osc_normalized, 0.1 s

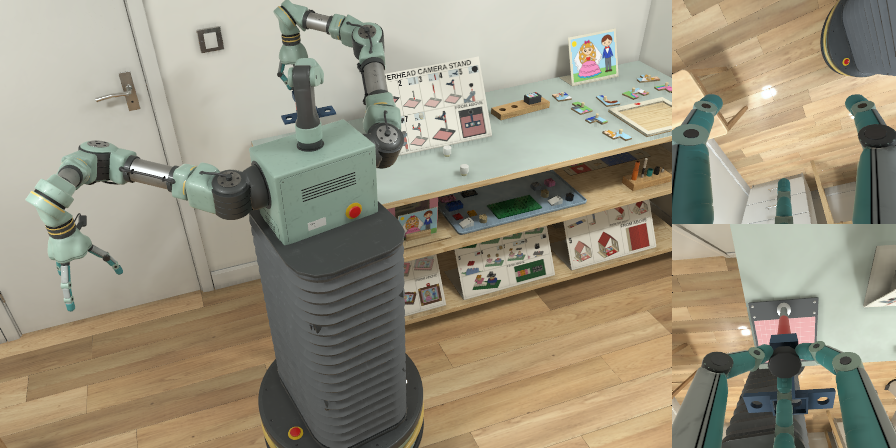R 571 -196 342, -1 0 -100, -70 -72 1, 31, tips 0 -23 146, 21 11 146, -20 12 146. L 49 608 252, 0 0 -100, 0 -100 0, 142, tips 0 82 147, 71 -41 147, -71 -41 147. Base. Camera -1270 529 1216, 74 -33 -59, -45 -89 -7

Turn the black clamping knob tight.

[0.000, 0.000, 0.000, -0.001, -0.003, -0.314, 0.78, 0.000, 0.000, 0.000, 0.000, 0.000, 0.000, 0.000, 0.000, 0.000, 0.000, 0.000, 0.000, 0.000, 0.000, 0.000, -1.00, 0.000, 0.000, 0.000, 0.000, 0.000, 0.000, 0.000, 0.000, 0.000, 0.000, 0.000, 0.000]
